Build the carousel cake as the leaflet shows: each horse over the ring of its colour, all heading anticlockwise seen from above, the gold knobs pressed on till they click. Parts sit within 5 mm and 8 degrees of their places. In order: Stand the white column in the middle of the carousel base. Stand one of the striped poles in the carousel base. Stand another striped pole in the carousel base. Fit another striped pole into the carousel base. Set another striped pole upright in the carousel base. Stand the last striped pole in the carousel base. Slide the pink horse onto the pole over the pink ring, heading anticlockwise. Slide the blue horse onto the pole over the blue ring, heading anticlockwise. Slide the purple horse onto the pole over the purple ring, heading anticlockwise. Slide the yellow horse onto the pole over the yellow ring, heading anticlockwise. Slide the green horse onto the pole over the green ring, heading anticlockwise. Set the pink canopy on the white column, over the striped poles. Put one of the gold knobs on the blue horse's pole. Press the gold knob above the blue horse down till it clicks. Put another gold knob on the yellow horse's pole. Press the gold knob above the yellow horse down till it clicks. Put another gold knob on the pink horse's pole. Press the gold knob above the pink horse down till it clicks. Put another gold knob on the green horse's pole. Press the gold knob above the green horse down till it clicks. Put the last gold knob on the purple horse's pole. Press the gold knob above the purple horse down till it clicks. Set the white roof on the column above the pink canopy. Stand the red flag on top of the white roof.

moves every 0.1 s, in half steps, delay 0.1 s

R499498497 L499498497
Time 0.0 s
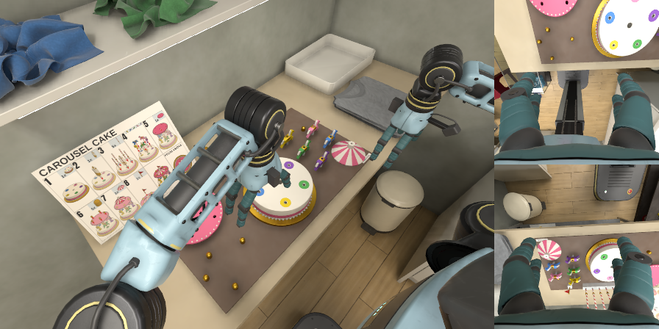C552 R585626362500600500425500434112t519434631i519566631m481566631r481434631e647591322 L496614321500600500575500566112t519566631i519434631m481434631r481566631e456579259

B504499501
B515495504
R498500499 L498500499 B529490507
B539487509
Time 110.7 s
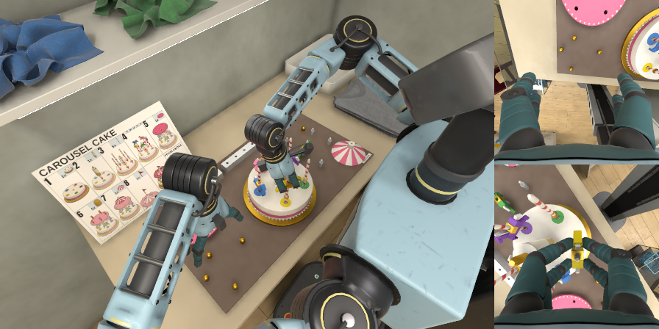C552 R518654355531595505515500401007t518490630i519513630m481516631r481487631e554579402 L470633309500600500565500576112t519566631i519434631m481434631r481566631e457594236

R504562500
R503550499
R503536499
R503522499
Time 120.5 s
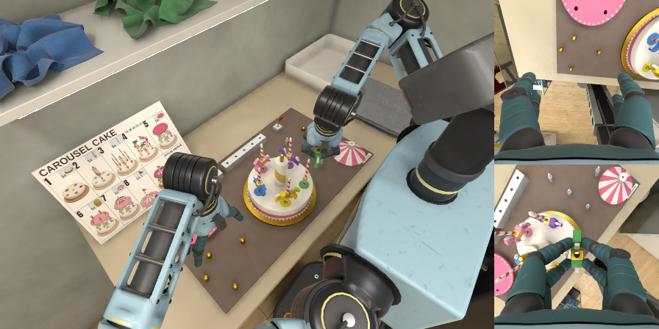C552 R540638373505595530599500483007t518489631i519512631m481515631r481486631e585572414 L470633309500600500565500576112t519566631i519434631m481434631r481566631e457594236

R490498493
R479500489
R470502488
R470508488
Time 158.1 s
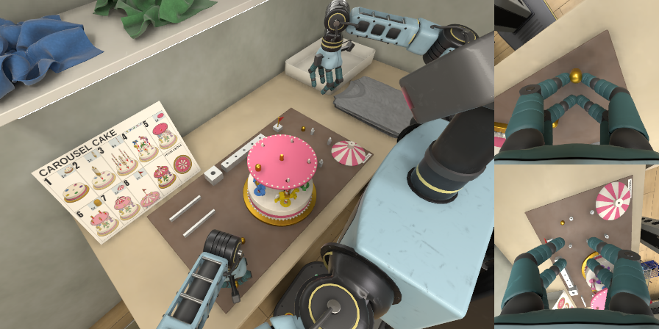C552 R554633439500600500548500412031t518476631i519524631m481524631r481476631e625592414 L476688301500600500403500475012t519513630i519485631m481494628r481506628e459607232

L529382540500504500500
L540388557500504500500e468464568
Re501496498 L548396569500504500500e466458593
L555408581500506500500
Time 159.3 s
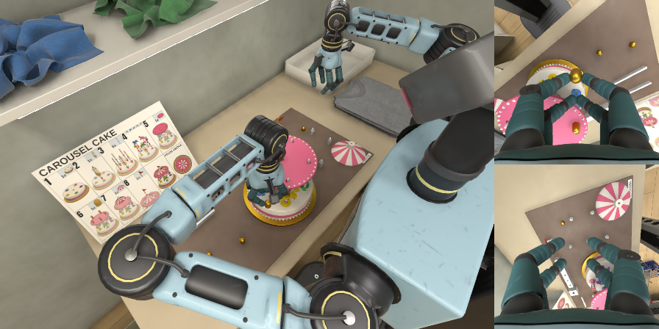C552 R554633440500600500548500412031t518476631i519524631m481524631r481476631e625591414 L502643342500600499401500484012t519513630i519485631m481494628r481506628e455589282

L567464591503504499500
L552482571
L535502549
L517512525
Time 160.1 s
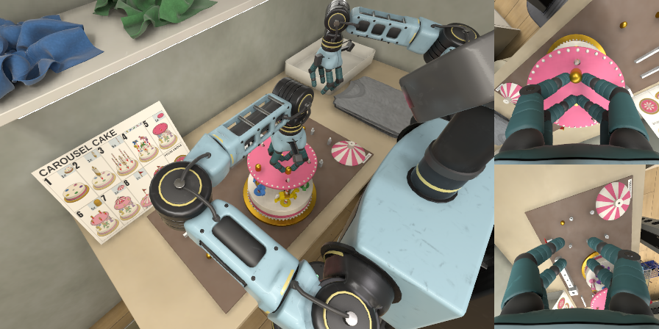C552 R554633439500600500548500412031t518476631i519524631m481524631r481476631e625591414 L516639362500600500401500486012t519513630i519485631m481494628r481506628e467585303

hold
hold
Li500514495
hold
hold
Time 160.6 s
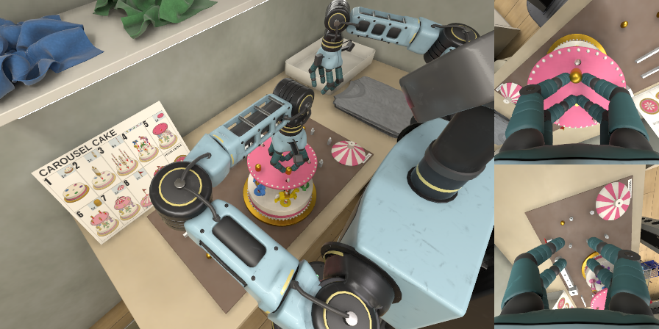C552 R555633440500600500548500412031t518476631i519524631m481524631r481476631e625591414 L516639362500600500401500486012t519513630i519485631m481494628r481506628e467585303

hold
L500500496
hold
L499500494
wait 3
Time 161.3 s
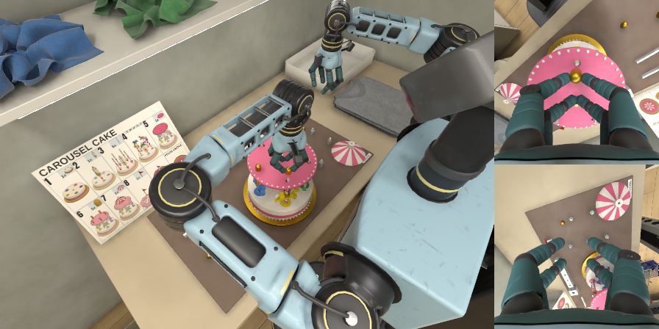C552 R554633440500600500548500412031t518476631i519524631m481524631r481476631e625591414 L516639362500600500401500486012t519513630i519485631m481494628r481506628e466585303

L501502491504500498500
L501506484505500496500
L501512479506500494500
L500516481506500494500
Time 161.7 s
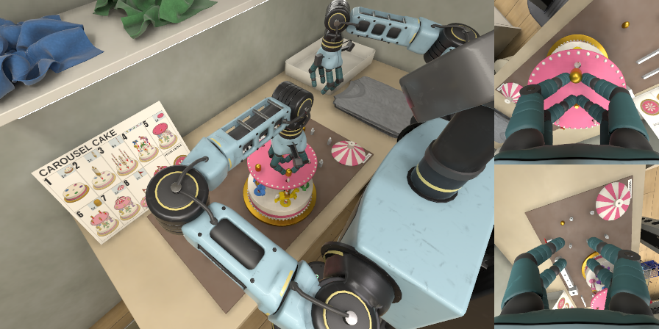C552 R555633440500600500548500412031t518476631i519524631m481524631r481476631e625591414 L516640360501600502401502486012t519513630i519485631m481494628r481506628e465586302

L499518487
L500518493
L499518497
L499514497
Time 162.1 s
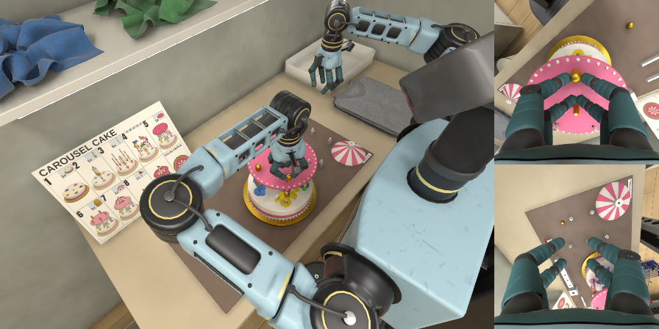C552 R554633439500600500548500412031t518476631i519524631m481524631r481476631e625591414 L516643359504600504401504486012t519513630i519485631m481494628r481506628e463588299

L499510497
hold
hold
hold
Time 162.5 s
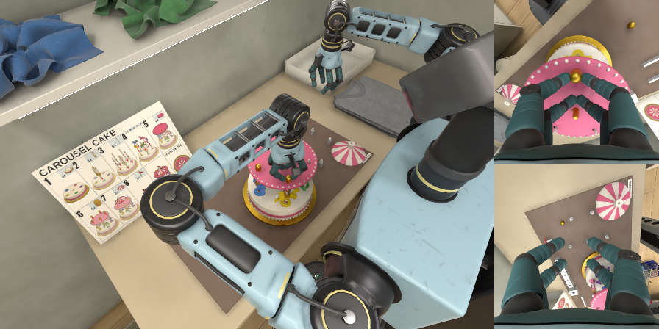C552 R554633439500600500548500412031t518476631i519524631m481524631r481476631e625591414 L516645359503600504401504486012t519513630i519485631m481494628r481506628e463589299

Lt500495499i500511496m500504499r500496499
L501494498t500498500i500504499m500501500r500499500
L500486496t500501500i500499500m500499500r500501500
L500480496t500503499i500496500m500497500r500503500
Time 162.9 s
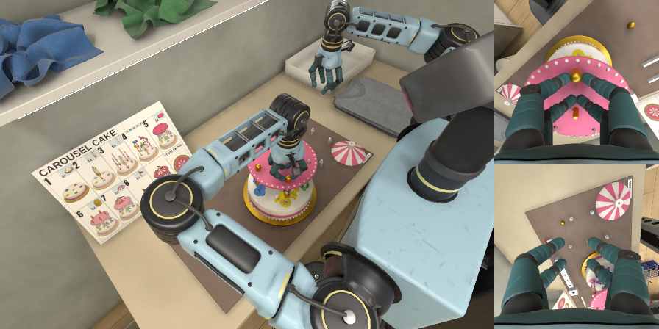C552 R554633440500600500548500412031t518476631i519524631m481524631r481476631e625591414 L516644359504600504401504486014t519514631i519484631m481493629r481507629e463588300

L502478497498500503500t500504499i500495500m500495500r500505500
L502480497496500507500
L505486496494500506500t500503500i500499500m500494501r500507501
L505490496495500504500m500493502r500507502
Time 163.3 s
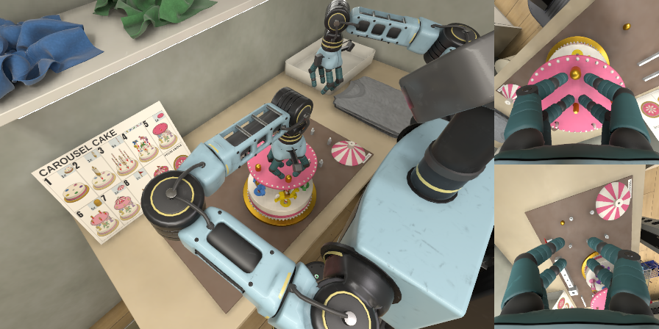C552 R554633439500600500548500412031t518476631i519524631m481524631r481476631e625591414 L516641359501600502401502486022t519518630i519480631m481489629r481511629e464587300

Lt500502501m500493502r500507502
L499498497499500502500m500494502
Lr500504501
hold
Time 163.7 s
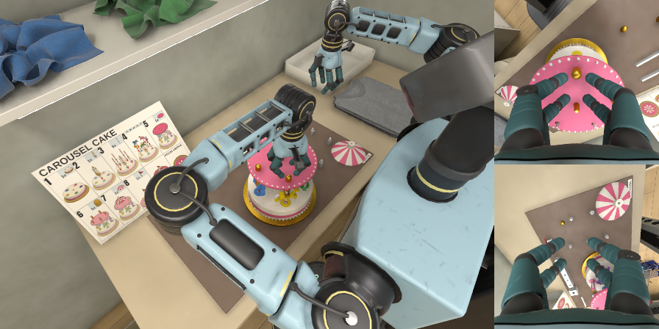C552 R554633440500600500548500412031t518476631i519524631m481524631r481476631e625591414 L516640359500600500401500486024t519520631i519480631m481482631r481518631e465586302

hold
L501496498t500495500i500505500m500505500r500496500
L498496499
Lt500495500i500505500m500505500r500495500
L498500499t500495500i500505500m500505500r500495500
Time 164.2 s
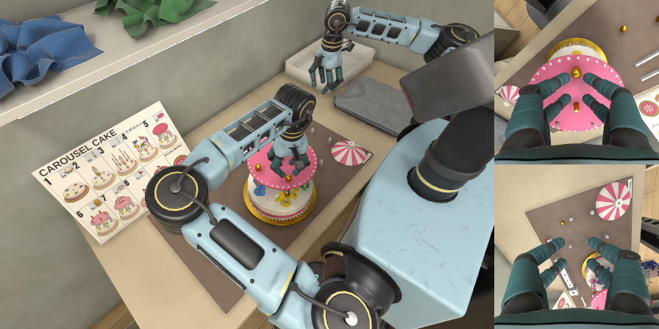C552 R555633440500600500548500412031t518476631i519524631m481524631r481476631e625591414 L516640359500600500401500486016t519516631i519484631m481484631r481516631e465586302

Lt500495500i500505500m500505500r500495500
Lt500495500i500505500m500505500r500495500
Lt500495500i500505500m500505500r500495500
Lt500495500i500505500m500505500r500495500
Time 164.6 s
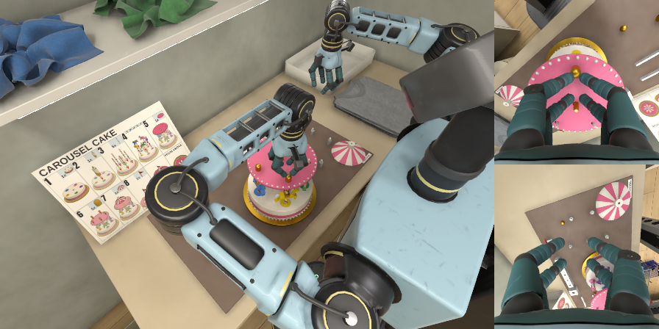C552 R554633440500600500548500412031t518476631i519524631m481524631r481476631e625591414 L516640359500600500401500486005t519511631i519489631m481490631r481511631e465586302

Lt500495500i500505500m500505500r500495500
Lt500496500i500505500m500504500r500495500
Lt500496498i500506498m500506498r500494498
Lt500486493i500520489m500520489r500480489
Lt500490495i500514493m500514493r500487493
Lt500496499i500506498m500506498r500495498
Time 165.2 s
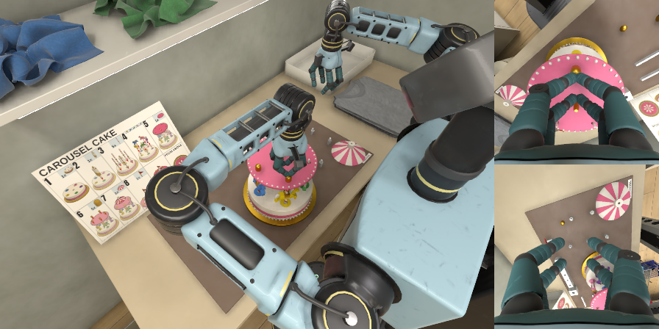C552 R554633440500600500548500412031t518476631i519524631m481524631r481476631e625591414 L516640359500600500401500486000t519505631i519494631m481495631r481506631e465586302

L502502497t500497499i500505498m500505498r500496498
L502506497i500505498m500505498
L502510497t500497498
L500512496i500505497m500505497
L500514496t500492496i500512494m500512494r500488494
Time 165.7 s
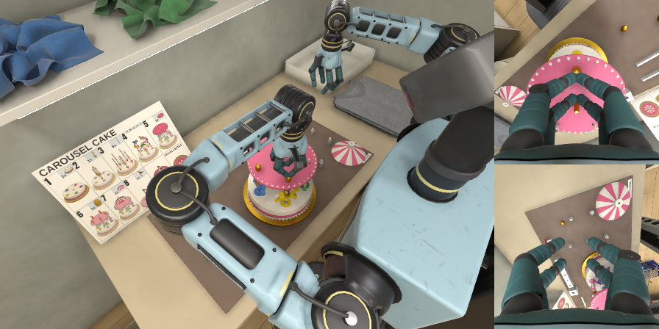C552 R555633439500600500548500412031t518476631i519524631m481524631r481476631e625591414 L516641359500600500401500486000t519506631i519493631m481494631r481507631e465586302

L499520497t500481489i500527482m500527482r500473482
L499524497t500478487i500532478m500531478r500469478
L497528498t500482490i500527483m500526483r500474484
L497528498t500486493i500522488m500521488r500480489
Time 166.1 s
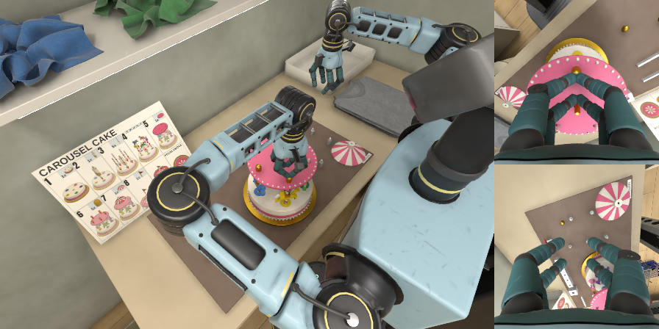C552 R555633439500600500548500412031t518476631i519524631m481524631r481476631e625591414 L517642359500600500401500486000t519505630i519493630m481495630r481505630e465586302

Lt500490496i500516493m500515493r500486493
L495528497t500494499i500510497m500509497r500492497
L492528497
L492522497
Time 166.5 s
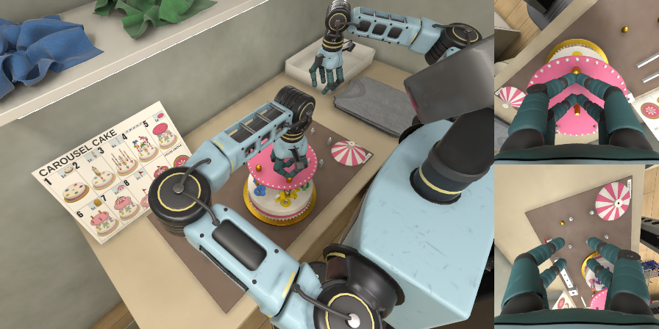C552 R555633439500600500548500412031t518476631i519524631m481524631r481476631e625591414 L517642359500600499401500486000t519505630i519493630m481495631r481506631e465587302

L492516497
L494510498
L495504497
L498494496m500508495
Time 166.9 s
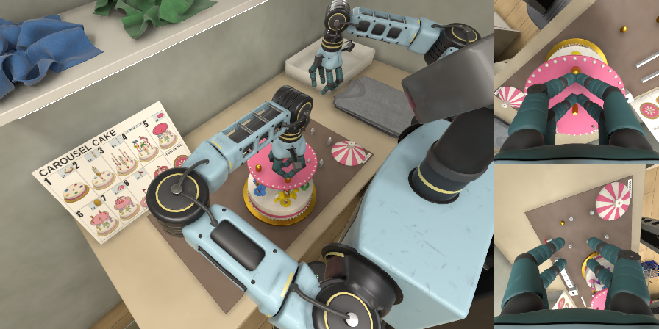C552 R555633439500600500548500412031t518476631i519524631m481524631r481476631e625591414 L516642359500600499401500486000t519505631i519492631m481495631r481507631e465587302

L499488494
L500486496
Lt500493497i500511495m500510496r500490496
Lt500492496i500512494m500511495r500489495
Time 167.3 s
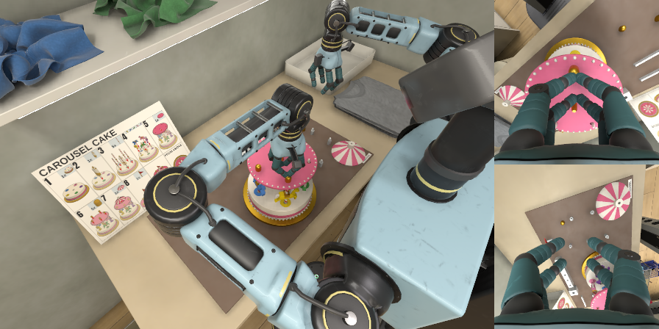C552 R554633440500600500548500412031t518476631i519524631m481524631r481476631e625591414 L515640359500600500401500486000t519505631i519493631m481495631r481506631e465586301

Li500514494m500513494r500487494
Lt500491495i500515493m500514493r500486493
L499498497
L498480496500502500500t500500498i500506496m500505496r500496496
L494464491500506500500t500516501i500487500m500486500r500513500
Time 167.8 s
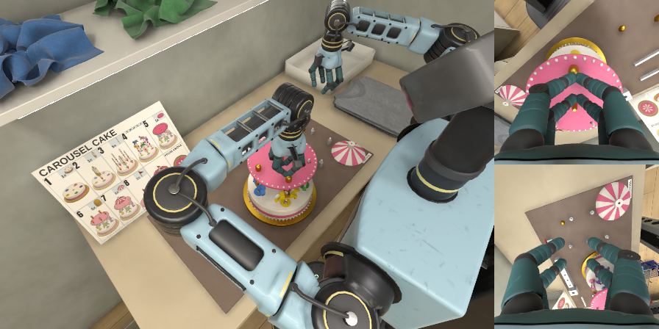C552 R554633440500600500548500412031t518476631i519524631m481524631r481476631e625591414 L515640359500600500401500486000t519504631i519493631m481495631r481506631e465586301

L475460479500512500500t500527500i500474500m500473500r500526500
L452474464500518500500t500526501i500473501m500473501r500526501
L424502444500532500500t500516500i500482500m500482500
L402530427500544500500
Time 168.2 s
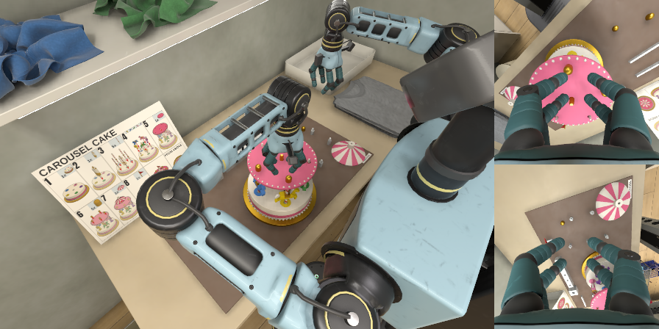C552 R555633440500600500548500412031t518476631i519524631m481524631r481476631e625591414 L512634356500600500400500492036t519527631i519475632m481475631r481525631e463584297

L388550418500554500500r500503500
L385558416499562502500
L385562416499568502500m500499500
L387566417499570502500
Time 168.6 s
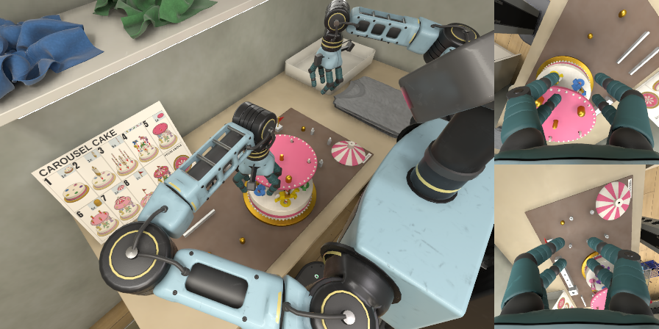C552 R554633439500600500548500412031t518476631i519524631m481524631r481476631e625591414 L493641344501600501402500522049t519533631i519467631m481468631r481533631e454590278

L390576419499570502500
L395586423499570502500
L407600430499568502500
L418612440501562503500e512536427
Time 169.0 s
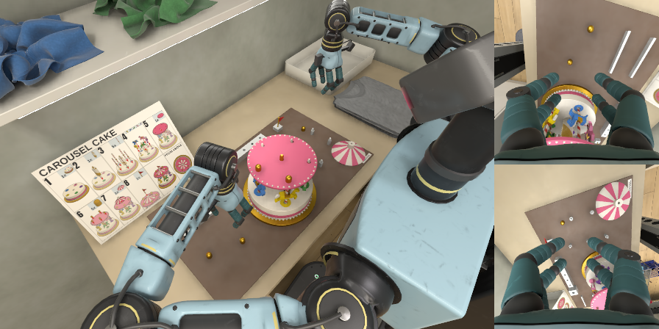C552 R555633439500600500548500412031t518476631i519524631m481524631r481476631e626591414 L474654330501600501420500560050t519533631i519467631m481467631r481533631e452598256

L436622452501554503500e510534454
L455622463501544503500e507530474
L474604478501530503500
L486576489501516503500
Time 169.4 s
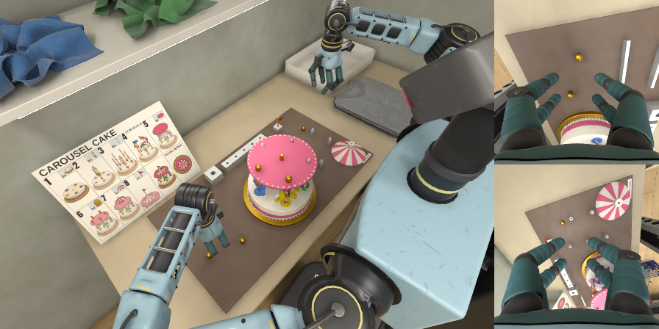C552 R554633439500600500548500412031t518476631i519524631m481524631r481476631e625591414 L462674321501600500445500583050t519533631i519467631m481467631r481533631e453605246

L496548495
L500528496
hold
hold
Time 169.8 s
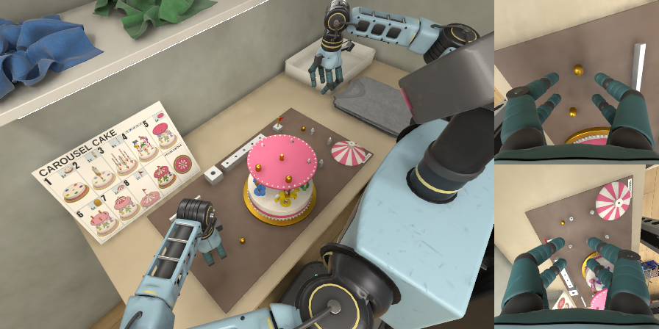C552 R554633439500600500548500412031t518476631i519524631m481524631r481476631e625591414 L460685320500600500451500587050t519533631i519467631m481467631r481533631e454608246

hold
L501500498
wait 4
L500500500
hold
hold
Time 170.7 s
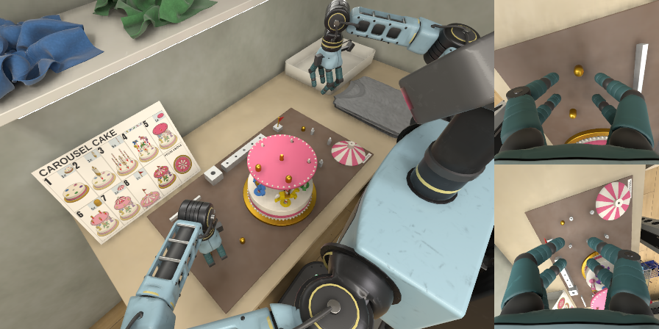C552 R554633439500600500548500412031t518476631i519524631m481524631r481476631e625591414 L460685320500600500451500587050t519533631i519467631m481467631r481533631e454608246

hold
L503510499t500494500i500506500m500506500r500494500
L504522500t500488500i500512500m500512500r500488500
L503536502t500487500i500512500m500512500r500488500
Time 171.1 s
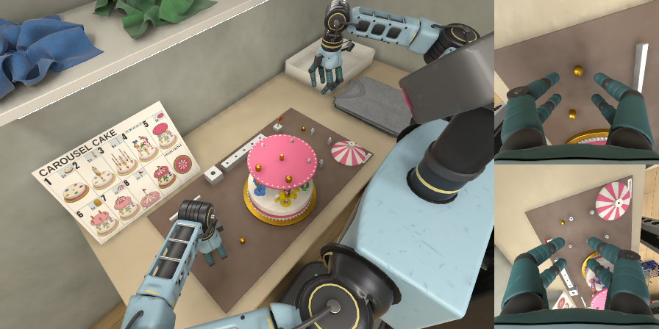C552 R554633439500600500548500412031t518476631i519524631m481524631r481476631e625591414 L460686320500600500451500587045t519531632i519469631m481469631r481531631e454608247

L502540504500502500500t500487500i500513500m500512500r500488500
L502534504i500512500m500512500r500488500
L503524502t500496498i500506498m500506498r500494498
L502512501500500500500t500496500i500505500m500504500r500496500
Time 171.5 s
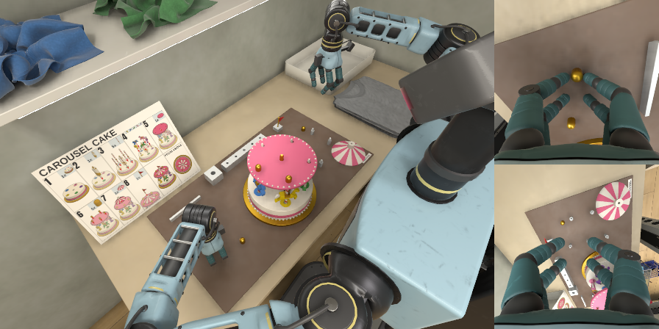C552 R554633439500600500548500412031t518476631i519524631m481524631r481476631e625591414 L460693321500600500452500588016t519516632i519484631m481483631r481517631e453611249

L501506498t500497499i500504499m500502499r500497499
Lt500494499i500509498m500507498r500493498
Lt500491497i500514495m500511496r500489496
Lm500511496r500490496
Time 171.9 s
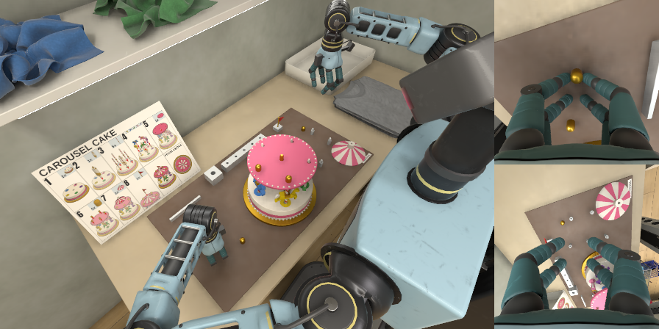C552 R554633439500600500548500412031t518476631i519524631m481524631r481476631e625591414 L460694321500600500452500588013t519515631i519485631m481488630r481511630e453612250

Lt500491496i500514494r500492497
hold
Lt500491497
Lt500493498i500512495m500502499r500498499
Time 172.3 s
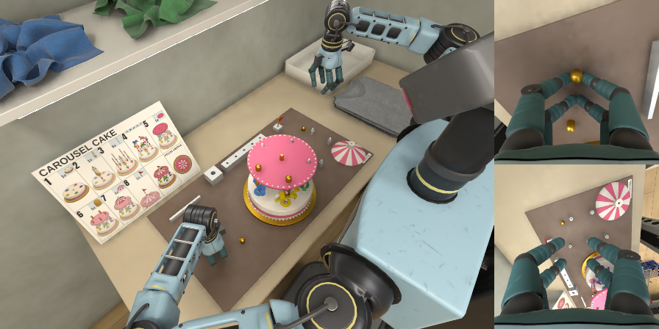C552 R554633439500600500548500412031t518476631i519524631m481524631r481476631e625591414 L460694321500600500452500588012t519514630i519486631m481494628r481506628e453612250

Lt500496499i500508497m500498501r500502501
L501496498i500506498m500497501r500503501
L501480498500502500500
L501458498500504500500
